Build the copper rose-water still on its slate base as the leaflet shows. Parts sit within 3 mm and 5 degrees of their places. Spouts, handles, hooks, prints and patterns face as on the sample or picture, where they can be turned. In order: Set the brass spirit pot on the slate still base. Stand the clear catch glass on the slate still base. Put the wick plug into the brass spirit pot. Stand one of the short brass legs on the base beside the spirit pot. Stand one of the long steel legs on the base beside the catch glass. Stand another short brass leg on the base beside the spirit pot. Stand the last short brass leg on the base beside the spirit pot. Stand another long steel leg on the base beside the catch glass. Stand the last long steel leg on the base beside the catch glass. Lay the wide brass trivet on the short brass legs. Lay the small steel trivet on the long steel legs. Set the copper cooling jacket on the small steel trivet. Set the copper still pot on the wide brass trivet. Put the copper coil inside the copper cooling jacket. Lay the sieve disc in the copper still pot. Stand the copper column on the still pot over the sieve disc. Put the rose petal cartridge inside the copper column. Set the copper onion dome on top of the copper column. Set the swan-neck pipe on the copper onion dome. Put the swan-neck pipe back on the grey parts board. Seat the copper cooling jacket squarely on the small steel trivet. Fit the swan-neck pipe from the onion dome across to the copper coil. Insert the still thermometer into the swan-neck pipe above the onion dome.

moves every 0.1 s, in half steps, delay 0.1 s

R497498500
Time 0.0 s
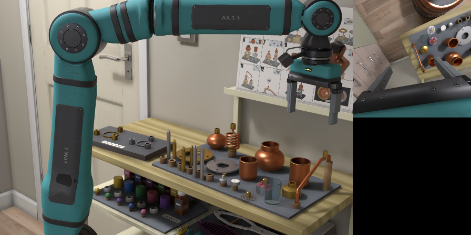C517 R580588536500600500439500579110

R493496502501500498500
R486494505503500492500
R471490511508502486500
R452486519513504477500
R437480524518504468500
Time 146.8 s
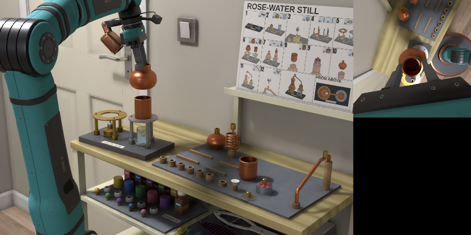C517 R471582650522598497488500401050

R382544558
R392562553
R405576548
R428586537
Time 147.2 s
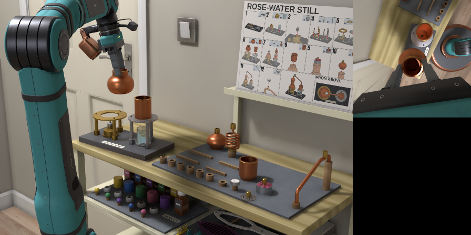C517 R452590659522598497488500401050

R449584524
R469572514
R485556508
R494536503
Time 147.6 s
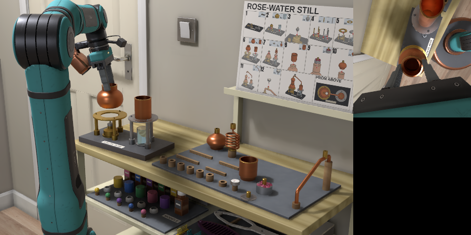C517 R444603664521598497488500401050

R498522498
hold
R500504498
R500500498
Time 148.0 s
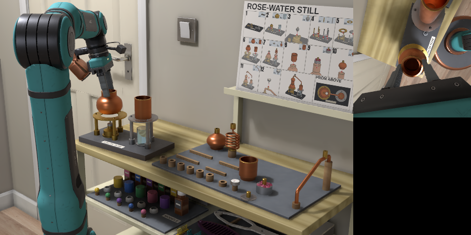C517 R444607664521598497488500401050

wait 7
R500498498
R500504498
R500508498
R500510498
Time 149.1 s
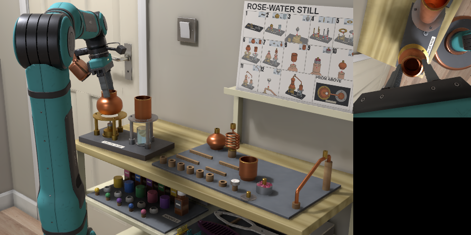C517 R444608664521598497488500401050

R500510498
R500510496
R500508496
hold
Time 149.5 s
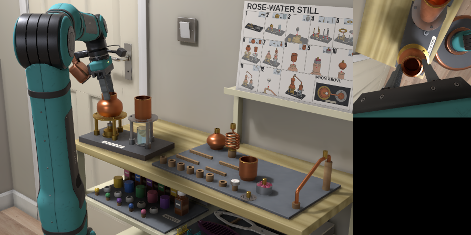C517 R444610664521598497488500401050

R500500498
hold
hold
R500500498502500500512
hold
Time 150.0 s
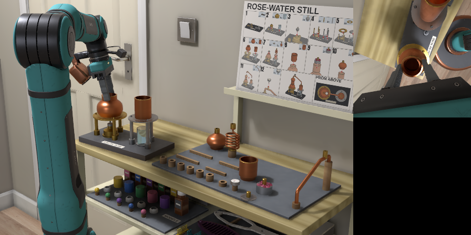C517 R444611664521598497488500401050

hold
hold
hold
hold
R498484498
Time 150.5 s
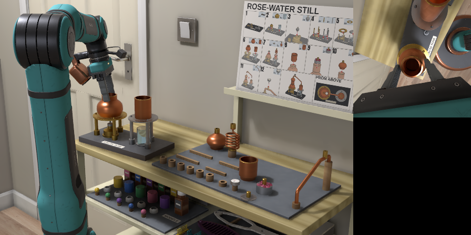C517 R444611664521598498488500401062

R500470498
R511456493
R529452487
R561454473500504502500
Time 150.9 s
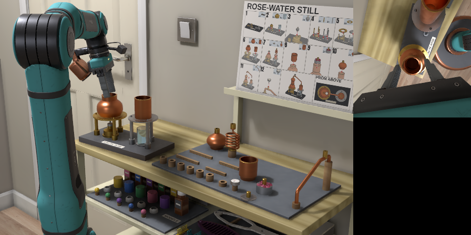C517 R444607664521598498488500401062

R590458461502510504500
R615468450503518506500
R626476446505524505500
R631482444505528505500
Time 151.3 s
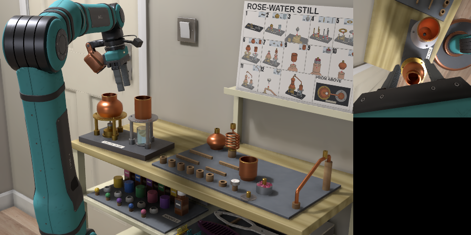C517 R460600658518598498482501402062

R632488445506530507468
R632492443506530507500
R633496443506530507500
R632500442504530507500
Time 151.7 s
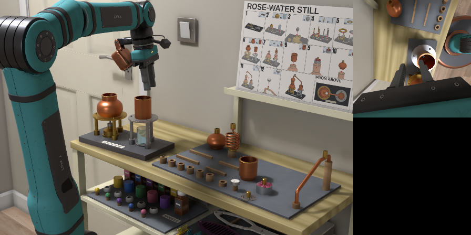C517 R482598649513599499466503406030

R633504444505532507500
R633508444503532507500
R633510443504532507500
R631514443501532506500
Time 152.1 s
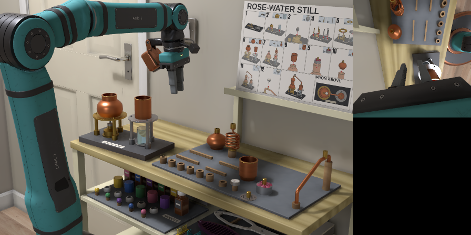C517 R504599640507600500450503414030

R632518444501532506500
R631526444502530506500
R628534447502528506500
R617542450501524504500
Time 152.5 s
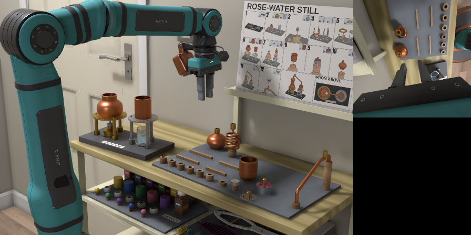C517 R526603631503600500435502424030

R603550457500518503500
R576554466500512503500
R549554479
R525546488
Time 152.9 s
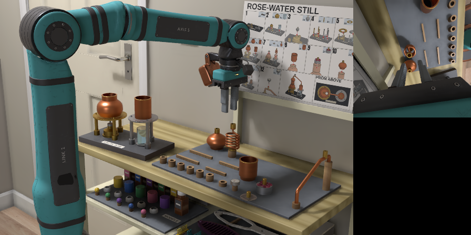C517 R542611624500600501428500431030

R510532496
R501518499
hold
hold
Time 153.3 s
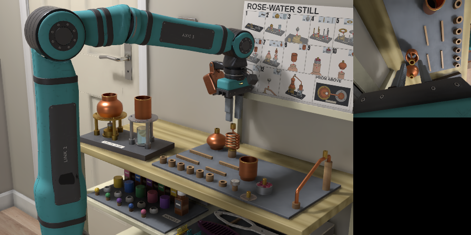C517 R544617623500600500427500431030

hold
R499498499
hold
R499502499
R499510499
R499520499499500499500
R499530499
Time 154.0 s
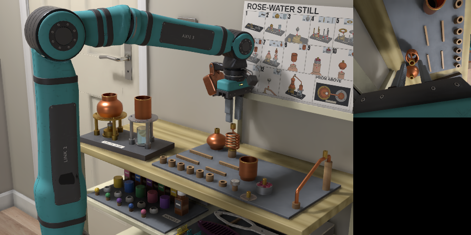C517 R544617623500600500427500431030

R499532499
R499526499
R499518499
hold
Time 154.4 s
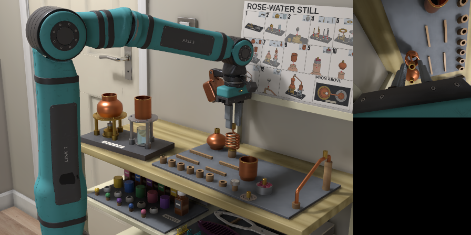C517 R544623623500600500427500431030

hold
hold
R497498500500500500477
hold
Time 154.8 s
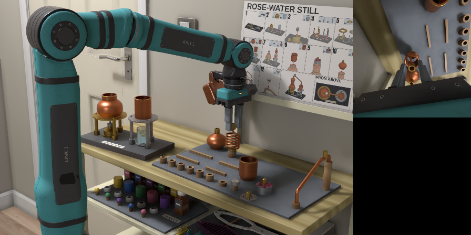C517 R544624623500600500427500431030

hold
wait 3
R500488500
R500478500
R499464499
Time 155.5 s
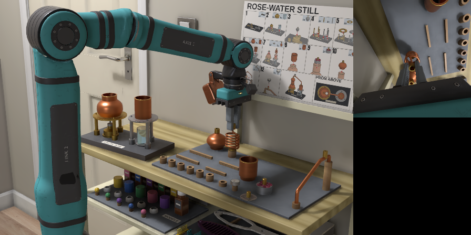C517 R544624623500600499427500431016

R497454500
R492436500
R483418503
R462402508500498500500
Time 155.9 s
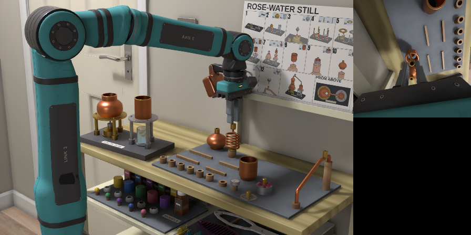C517 R544617623500600500427500431017

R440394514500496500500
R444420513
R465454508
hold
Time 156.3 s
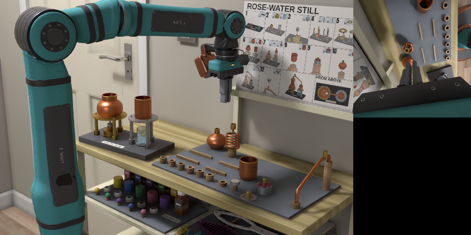C517 R536601625501600500428500430004

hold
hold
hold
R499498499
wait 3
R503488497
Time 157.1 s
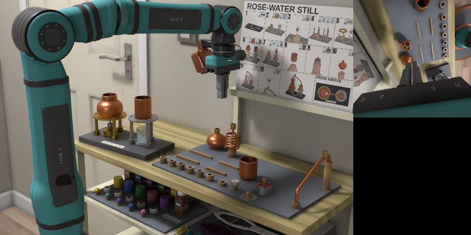C517 R535600626500600500428500430004

R507484496
R523498491
R535524490500500500526
R542556488
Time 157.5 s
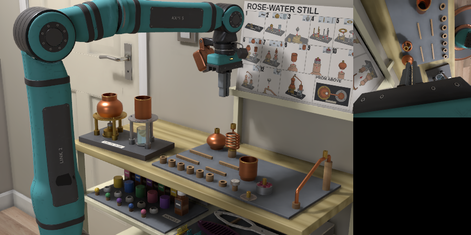C517 R536598625500600500429500430004

R539578488
R528580491
R515570493
R506550497
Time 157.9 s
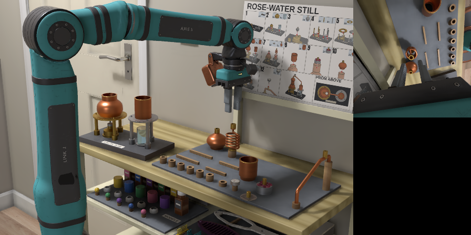C517 R544611623500600500429500430030

R501534499
hold
R499506499
hold
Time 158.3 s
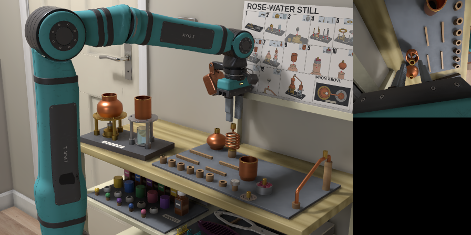C517 R544617623500600500429500430030

hold
hold
R499506499
R499516499501500501500
R499528499
